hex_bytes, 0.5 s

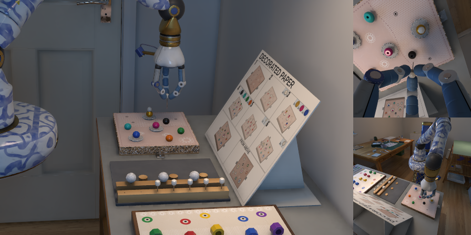R 1 575 1616, 0 100 0, 76 0 65, 7, tips 0 -11 146, 10 6 146, -10 6 146. Base. Camera 1474, 2 37 93, 100 -5 0

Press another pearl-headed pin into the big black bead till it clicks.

8007F39098647D8801FFF800800800800800800800800800800800800
